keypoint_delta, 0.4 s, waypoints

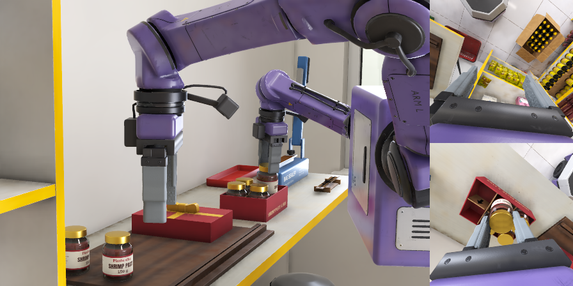R 145 319 1852, -3 99 13, 38 13 -91, 46. L -70 215 934, 0 100 0, -7 0 -100, 94. Base. Camera 1290, 0 14 99, 100 -1 0

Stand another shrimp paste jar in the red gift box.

R494541528510511459503493477 L500500500 B500500500
